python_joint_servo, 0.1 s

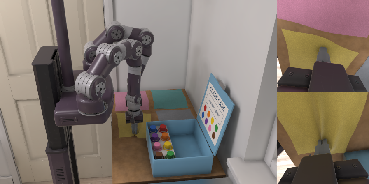R joints -49 54 32 99 1 -5 -41, 257 41 13, 0 0 -100, 100 0 0, 2. L joints 6 48 45 109 0 -22 84, 268 212 13, 1 0 -100, 100 0 1, 0. Torso joints 876. Base. Camera 162 -1272 1009, 8 87 -49, 100 -10 -1
right.servo_j([-0.863, 0.942, 0.557, 1.724, 0.009, -0.079, -0.713])
right.gripper.move(0.002)
left.servo_j([0.109, 0.845, 0.780, 1.897, 0.002, -0.387, 1.461])
left.gripper.move(0.000)
torso.move(0.876)
base.move(0.000, 0.000, 0.000)

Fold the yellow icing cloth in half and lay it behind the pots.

right.servo_j([-0.862, 0.946, 0.558, 1.721, -0.004, -0.082, -0.699])
right.gripper.move(0.000)
left.servo_j([0.110, 0.836, 0.780, 1.905, 0.000, -0.386, 1.462])
left.gripper.move(0.002)
